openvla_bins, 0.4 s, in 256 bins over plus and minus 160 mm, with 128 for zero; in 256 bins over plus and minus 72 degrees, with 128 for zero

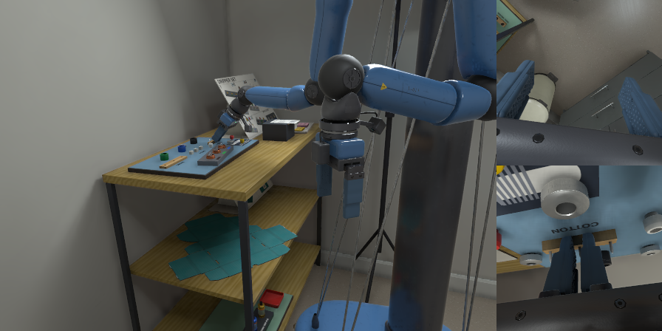R -129 -114 1386, -56 68 47, -38 29 -88, 11. L 167 64 636, 5 95 30, 24 28 -93, 94. Base. Camera 1200, -5 -95 -30

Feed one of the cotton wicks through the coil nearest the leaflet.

128 128 128 128 128 128 0 128 128 128 128 128 128 255 128 128 128
